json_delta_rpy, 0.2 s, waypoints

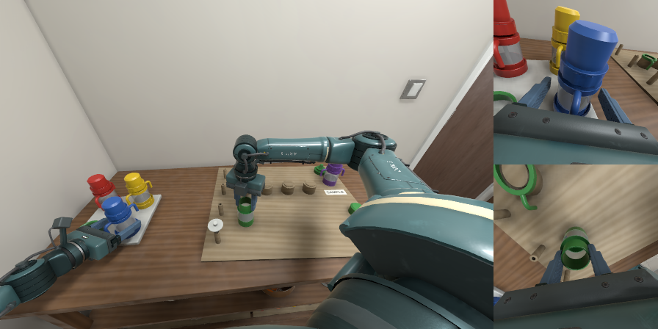R 420 -267 917, 0 1 -100, -84 -55 0, 45. L 611 82 881, 62 -72 -30, -76 -65 -1, 88. Base. Head -35 34. Camera 102 -50 1335, 68 -47 -56, -57 -82 0

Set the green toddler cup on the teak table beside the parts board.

{"right": {"position": {"x": -0.2, "y": -0.3, "z": 0.1}, "rotation": {"roll": -0.1, "pitch": 0.0, "yaw": 0.0}, "grip": 0.32}, "left": {"position": {"x": -0.3, "y": -0.3, "z": 14.5}}, "head": {"pan": 0.1, "tilt": 0.0}}
